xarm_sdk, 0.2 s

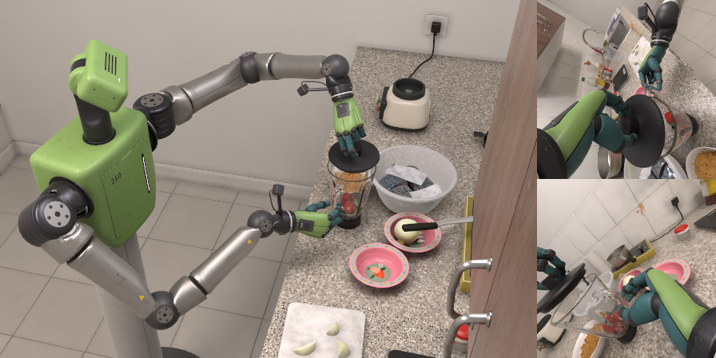R 565 274 146, 14 96 -26, 99 -15 -1, 14, tips 15 31 125, 24 60 126, 6 60 126, -10 40 66, -21 39 59. L 572 384 268, 34 11 -93, -33 94 -1, 35, tips 14 -19 124, 23 -68 125, 6 -70 125, -10 -43 56, -22 -42 51. Camera 998 -985 1388, -34 68 -65, 90 43 -2
right.set_servo_cartesian([564.9, 274.4, 145.7, -178.4, -75.1, 80.0])
right.set_gripper_position(121)
right.move_thumb(15.4, 31.3, 124.7)
right.move_index(23.9, 59.8, 126.3)
right.move_middle(6.3, 60.1, 125.9)
right.move_ring(-10.0, 40.3, 65.8)
right.move_little(-21.4, 39.4, 59.3)
left.set_servo_cartesian([571.8, 384.5, 268.0, -179.7, 21.3, -160.7])
left.set_gripper_position(309)
left.move_thumb(14.3, -19.3, 124.2)
left.move_index(23.1, -68.1, 125.3)
left.move_middle(6.1, -70.3, 125.5)
left.move_ring(-10.5, -42.7, 55.7)
left.move_little(-22.0, -41.8, 50.8)

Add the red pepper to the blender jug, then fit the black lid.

right.set_servo_cartesian([564.3, 275.2, 145.7, -178.4, -75.2, 80.0])
right.set_gripper_position(3)
right.move_thumb(17.4, 52.3, 116.7)
right.move_index(21.9, 45.8, 121.3)
right.move_middle(5.3, 49.1, 119.9)
right.move_ring(-10.0, 40.3, 63.3)
right.move_little(-20.4, 39.4, 56.3)
left.set_servo_cartesian([571.0, 383.8, 264.0, -179.2, 21.4, -160.5])
left.set_gripper_position(180)
left.move_thumb(15.3, -47.3, 116.3)
left.move_index(21.7, -56.1, 122.2)
left.move_middle(5.6, -54.1, 119.5)
left.move_ring(-10.7, -43.0, 55.4)
left.move_little(-21.6, -41.8, 50.9)
